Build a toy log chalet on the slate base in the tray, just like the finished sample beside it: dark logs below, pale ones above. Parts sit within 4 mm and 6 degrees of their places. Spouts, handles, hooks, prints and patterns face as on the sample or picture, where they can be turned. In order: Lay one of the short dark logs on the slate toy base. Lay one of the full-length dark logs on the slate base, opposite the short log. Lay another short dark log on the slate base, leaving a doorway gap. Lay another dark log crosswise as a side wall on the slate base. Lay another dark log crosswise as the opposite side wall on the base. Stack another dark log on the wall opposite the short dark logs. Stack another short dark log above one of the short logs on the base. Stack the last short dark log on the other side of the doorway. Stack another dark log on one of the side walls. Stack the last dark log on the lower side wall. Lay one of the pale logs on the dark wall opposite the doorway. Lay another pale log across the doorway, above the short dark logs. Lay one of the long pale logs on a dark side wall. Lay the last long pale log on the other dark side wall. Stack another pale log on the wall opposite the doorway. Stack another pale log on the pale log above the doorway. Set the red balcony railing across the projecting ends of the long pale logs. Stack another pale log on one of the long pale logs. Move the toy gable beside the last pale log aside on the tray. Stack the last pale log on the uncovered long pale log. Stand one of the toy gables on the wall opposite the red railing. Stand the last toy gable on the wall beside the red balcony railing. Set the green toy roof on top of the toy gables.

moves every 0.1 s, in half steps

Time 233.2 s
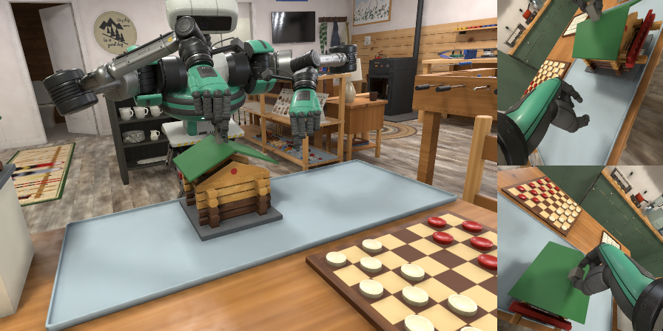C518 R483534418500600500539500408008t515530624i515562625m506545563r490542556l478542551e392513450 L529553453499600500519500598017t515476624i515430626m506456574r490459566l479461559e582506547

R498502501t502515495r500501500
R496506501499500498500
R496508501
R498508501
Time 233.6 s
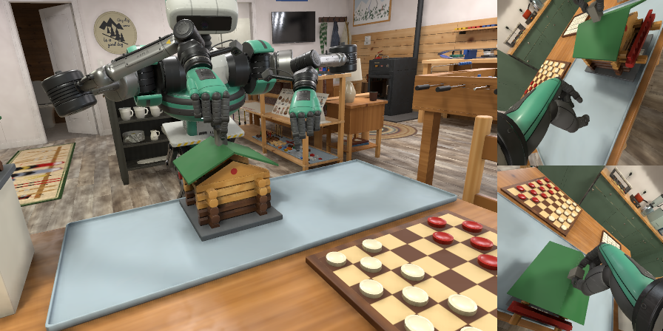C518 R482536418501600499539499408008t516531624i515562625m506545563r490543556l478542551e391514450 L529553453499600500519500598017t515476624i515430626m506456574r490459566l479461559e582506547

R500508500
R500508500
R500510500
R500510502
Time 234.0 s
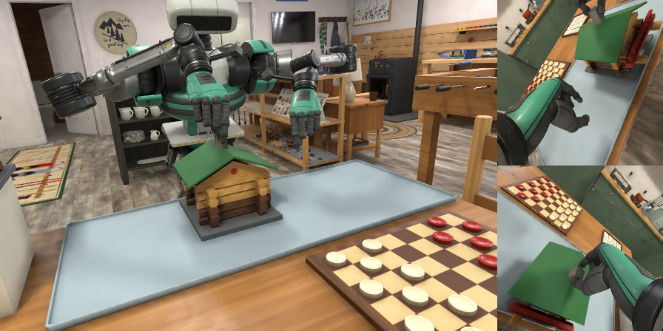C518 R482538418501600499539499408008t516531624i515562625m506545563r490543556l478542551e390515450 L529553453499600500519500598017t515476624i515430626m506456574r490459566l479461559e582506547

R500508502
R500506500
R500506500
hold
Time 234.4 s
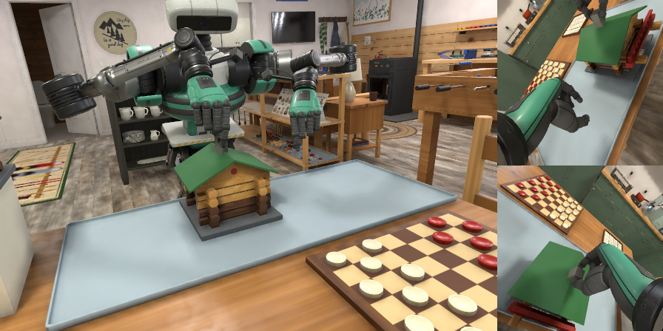C518 R482540418501600499539499408008t516531624i515562625m506545563r490543556l478542551e390515451 L529553453499600500519500598017t515476624i515430626m506456574r490459566l479461559e582506547

hold
hold
R500500500t501508498i501493498 Lt500506500i500495499
Rt500499500i500499500 Lt500511500i500489499
Ri500501500 Lt500516500i500485500
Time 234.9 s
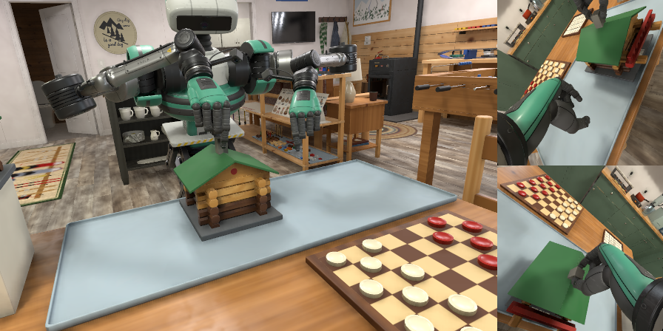C518 R482540418501600499539499408009t515529624i515563626m506545563r490543556l478542551e390516451 L529553453499600500519501598025t515481624i515425625m506456574r490459566l479461559e582506547

R500500502t500499500i500502500 Lt500517500i500483500
Rt500499500i500502500 Lt500518500i500483500
Rt500497500i500502500 Lt500517500i500484500
Rt500492500i500508500m500498503r500499502l500498503 Lt500515498i500486498
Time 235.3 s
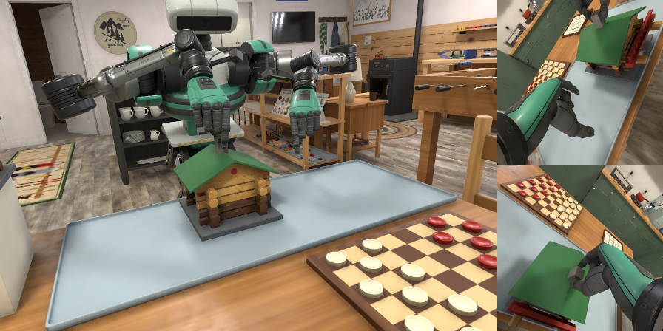C518 R482540418501600499539499408012t515528624i515565626m506545563r490543556l478542551e390516451 L529553453499600500519500598060t515504625i515402625m506456574r490459566l479461559e582506547

Rt500487500i500513500m500497505r500498506l500499503
Rt500484500i500516500m500499507r500500505l501498506
Rt500482500i500517500m500500506r500499503l500499504
Rt500482500i500517500m500501505r500500502l500500503
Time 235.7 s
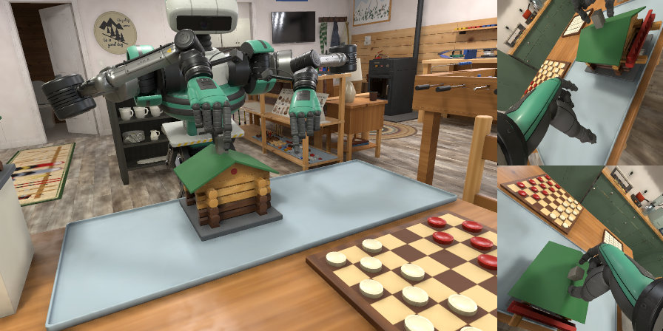C518 R482540418501600499539499408034t515513624i515581626m506542569r490542561l478540556e390516451 L529553453499600500519500598072t515512623i515394623m506456574r490459566l479461559e582506547

Rt500482500i500517499m500501504r500500502l500500502
Rt500484499i500516498r500500502
Rr500500502
Rl501500501
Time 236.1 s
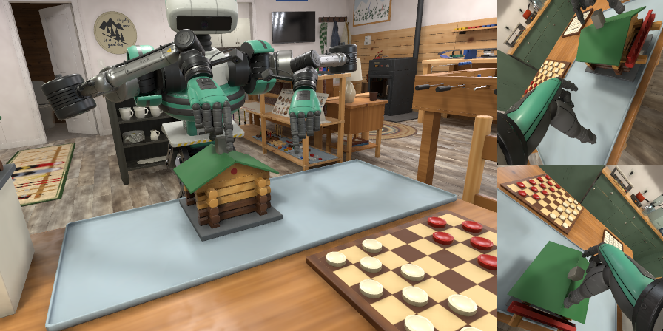C518 R482540418501600499539499408070t515489623i515604624m506544574r490541564l478540558e390516451 L529553453499600500519500598072t515512622i515394623m506456574r490459566l479461559e582506547

Rr500500502
Rr500499501
Rr500499501l500499501
hold
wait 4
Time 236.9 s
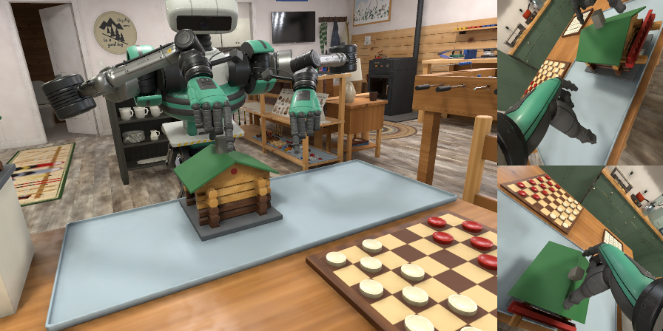C518 R482540418501600499539499408072t515488623i515605624m506544574r490540566l478539560e390516451 L529553453499600500519500598072t515512622i515394623m506456574r490459566l479461559e582506547

hold
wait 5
R500498500
R500490500
R498478500
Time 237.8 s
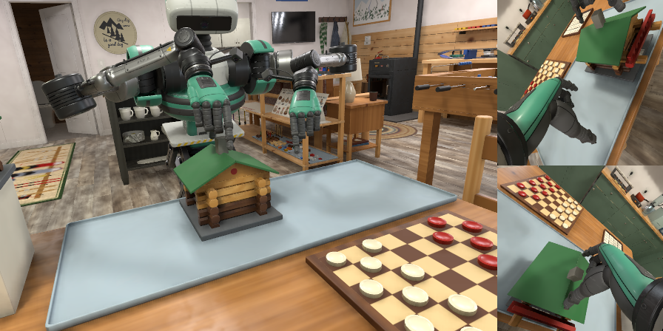C518 R482539418501600499539499408072t515488623i515605624m506544574r490540566l478539560e390515451 L529553453499600500519500598072t515512622i515394623m506456574r490459566l479461559e582506547

R485470503
R464468504e473480508
R436480507
R409504509500500502500
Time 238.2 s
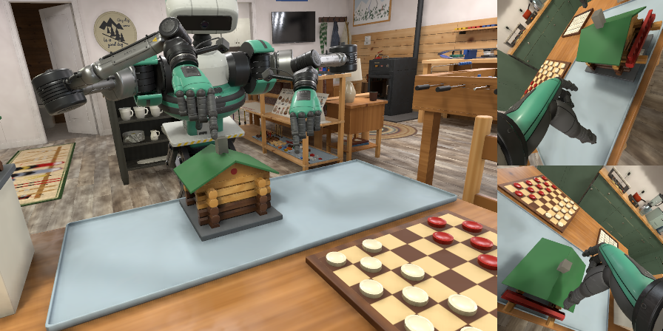C518 R473534419501600499539498408072t515488623i515605624m506544574r490540566l478539560e384512453 L529553453499600500519501598072t515512622i515394623m506456574r490459566l479461559e582506547

R390530510 L498500501
R386544511
R388552512502500500500
R394556511
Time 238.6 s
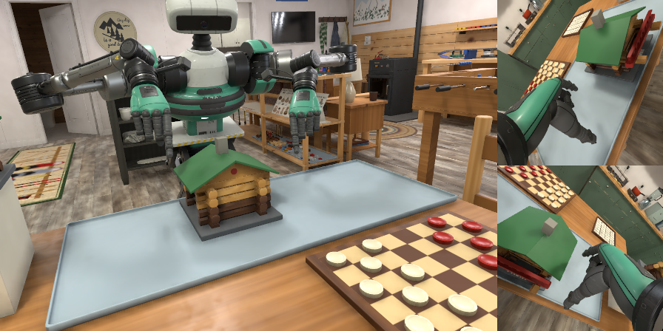C518 R448544421500600499539499408072t515488623i515605624m506544574r490540566l478539560e361514467 L529553453499600500519501598072t515512622i515394623m506456574r490459566l479461559e582506547

R409550511
R426542509
R445532505
R464522504
